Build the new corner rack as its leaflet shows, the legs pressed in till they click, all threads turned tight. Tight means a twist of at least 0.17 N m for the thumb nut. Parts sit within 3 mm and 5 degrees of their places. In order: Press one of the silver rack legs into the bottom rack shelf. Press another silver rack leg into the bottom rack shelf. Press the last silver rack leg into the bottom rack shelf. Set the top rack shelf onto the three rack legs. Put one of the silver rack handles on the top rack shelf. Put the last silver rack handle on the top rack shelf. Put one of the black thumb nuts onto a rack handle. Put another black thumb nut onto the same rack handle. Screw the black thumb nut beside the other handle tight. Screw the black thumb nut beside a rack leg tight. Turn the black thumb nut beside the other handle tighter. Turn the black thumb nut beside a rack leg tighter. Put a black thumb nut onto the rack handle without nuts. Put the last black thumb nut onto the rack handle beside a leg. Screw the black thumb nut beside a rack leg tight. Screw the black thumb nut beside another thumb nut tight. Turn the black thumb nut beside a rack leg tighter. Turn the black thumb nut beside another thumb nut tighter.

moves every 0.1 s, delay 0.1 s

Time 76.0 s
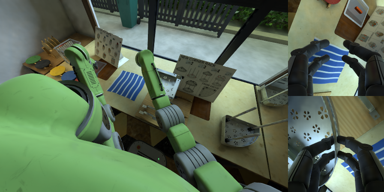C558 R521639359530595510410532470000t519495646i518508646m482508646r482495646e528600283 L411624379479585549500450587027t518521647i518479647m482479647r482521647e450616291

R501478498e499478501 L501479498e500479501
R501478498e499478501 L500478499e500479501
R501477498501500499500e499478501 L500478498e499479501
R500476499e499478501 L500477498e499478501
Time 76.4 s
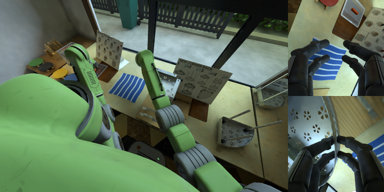C558 R521639359530595510410532470000t519495646i518508646m482508646r482495646e528600283 L411624379479585549500450587027t518521647i518479647m482479647r482521647e450616291

R500477498e499478502 L501478498e500479501
R500478498500500499500e499478502 L501478499e500479501
R501479498e499479501 L501478499e500479501
R501478498e499478501 L500478498e499479501
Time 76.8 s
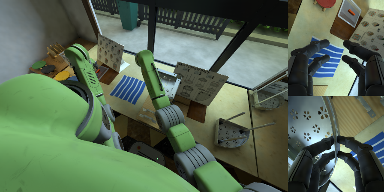C558 R521639359531595510410532470000t519495646i518508646m482508646r482495646e528600283 L412624379479585549500450587027t518521647i518479647m482479647r482521647e451615291

R500477498e499478501 L500478498e499480501
R500479498e499479501 L500479498e500480501
R500479498e499480501 L501480498e500480501
R501479498e500480501 L501480498e500481501
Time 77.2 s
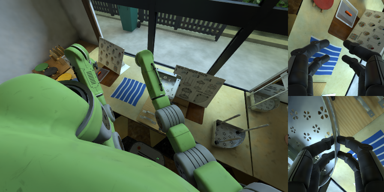C558 R521639359531595510410532470000t519495646i518508646m482508646r482495646e528600283 L411624379479585549500450587027t518521647i518479647m482479647r482521647e451616291

R501481499e500481501 L501482498e500482501
R501487498e500485501 L500486498e500485499
R500492498e499491501 L500492499e501490499
R500496498 Le500496500
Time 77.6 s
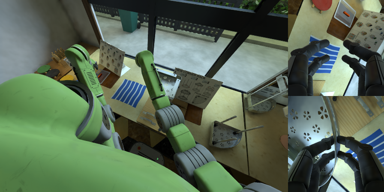C558 R521640359531595510410532470000t519495646i518508646m482508646r482495646e528601283 L411625379479585549500450587027t518521647i518479647m482479647r482521647e451616290

L501499498
hold
hold
R510498492500497499500
R521498485500493500500
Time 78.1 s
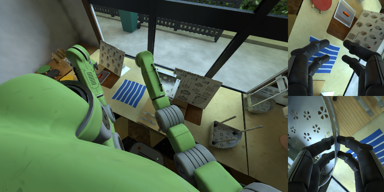C558 R521640359531595510411533469000t519495646i518508646m482508646r482495646e529602281 L411625379479585549500450587027t518521647i518479647m482479647r482521647e451616290

R532498479500490500500
R540498475499488500500
R544498473498487500500
R545498472498487500500t500528481i500460470
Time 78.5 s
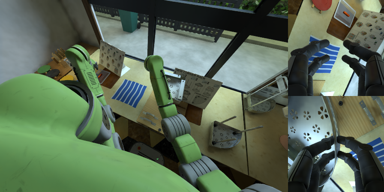C558 R535640350527595514416531455000t519495646i518508646m482508646r482495646e538609270 L412625379479585549500450587027t518521647i518479647m482479647r482521647e451616290

R545498472498486500500
R545499473498486500500
R546499473498486500500
R546498473499486500500
